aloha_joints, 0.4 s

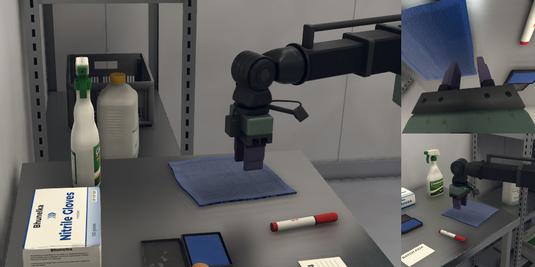R joints -22 84 140 0 -90 13, 628 232 986, 0 0 -100, -16 99 0, 36. Torso joints 699. Camera 956 1414 1519, -18 -91 -37, -98 18 3
[-0.381, 0.084, 0.140, 0.003, -1.571, 0.225, 0.38, 0.699]

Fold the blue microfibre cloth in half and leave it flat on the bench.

[-0.381, 0.084, 0.140, 0.004, -1.571, 0.225, 0.38, 0.657]
